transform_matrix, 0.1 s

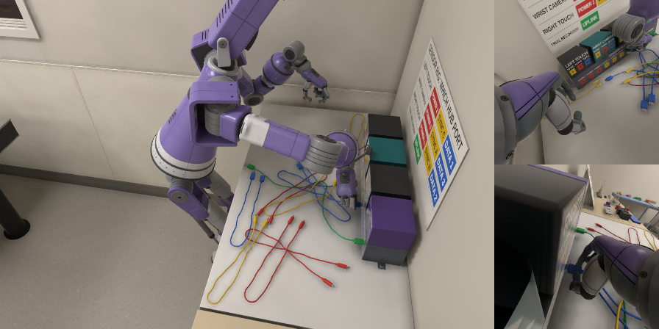R 492 -275 23, 30 -16 -94, -38 -92 4, 4, tips 17 33 106, 19 60 109, 6 45 63, -11 44 56. L 420 153 169, -1 -17 -98, -89 45 -7, 14, tips 17 -26 107, 17 -68 108, 6 -43 74, -10 -40 66. Base. Camera 93 -1096 1041, 2 72 -69, 100 -6 -3
right matrix: 0.875 -0.378 0.302 0.492 -0.344 -0.925 -0.162 -0.275 0.341 0.037 -0.939 0.023; gripper: 0.004; thumb: 0.017 0.033 0.106; index: 0.019 0.060 0.109; middle: 0.006 0.045 0.063; ring: -0.011 0.044 0.056
left matrix: -0.454 -0.891 -0.015 0.420 -0.876 0.450 -0.173 0.153 0.160 -0.065 -0.985 0.169; gripper: 0.014; thumb: 0.017 -0.026 0.107; index: 0.017 -0.068 0.108; middle: 0.006 -0.043 0.074; ring: -0.010 -0.040 0.066
base: 0.000 0.000 0.000

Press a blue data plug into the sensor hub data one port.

right matrix: 0.872 -0.386 0.302 0.495 -0.352 -0.922 -0.164 -0.276 0.342 0.037 -0.939 0.024; gripper: 0.000; thumb: 0.020 0.055 0.091; index: 0.023 0.038 0.092
left matrix: -0.454 -0.891 -0.015 0.421 -0.876 0.450 -0.172 0.153 0.161 -0.065 -0.985 0.169; thumb: 0.017 -0.026 0.106; middle: 0.006 -0.044 0.074; ring: -0.010 -0.040 0.065
